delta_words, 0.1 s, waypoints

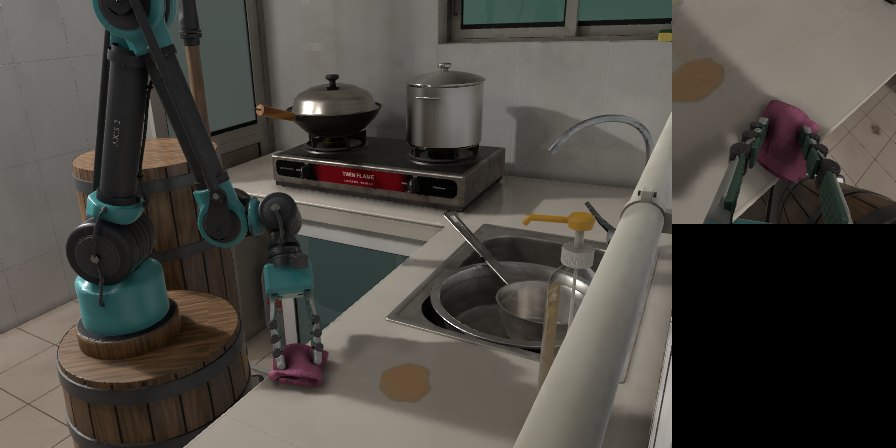R -91 548 827, 12 76 -64, -98 0 -18, 47. Camera 744, -2 35 94, 100 5 0

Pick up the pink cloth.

R left 1 up 1 away 1 tipaway 0 close 15
